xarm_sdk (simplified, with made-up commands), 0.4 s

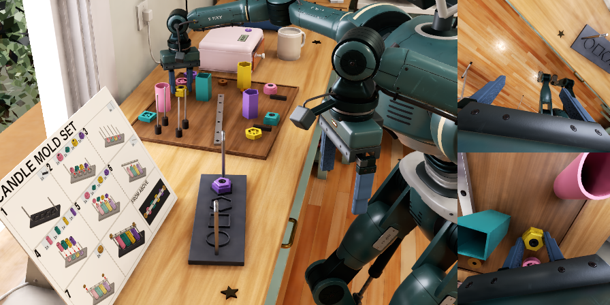R 470 -609 30, 0 0 -100, 100 7 0, 40. L 381 336 284, 0 0 -100, 0 -100 0, 110. Base. Camera 733 1017 786, -21 -83 -51, -97 24 0
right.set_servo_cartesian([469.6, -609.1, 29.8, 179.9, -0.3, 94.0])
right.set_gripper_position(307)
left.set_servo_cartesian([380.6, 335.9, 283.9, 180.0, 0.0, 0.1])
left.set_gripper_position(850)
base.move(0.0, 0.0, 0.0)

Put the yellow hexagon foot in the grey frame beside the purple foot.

right.set_servo_cartesian([470.1, -602.3, 119.4, 179.8, -0.2, 94.0])
right.set_gripper_position(228)
left.set_servo_cartesian([380.5, 335.9, 284.0, 180.0, 0.0, 0.1])
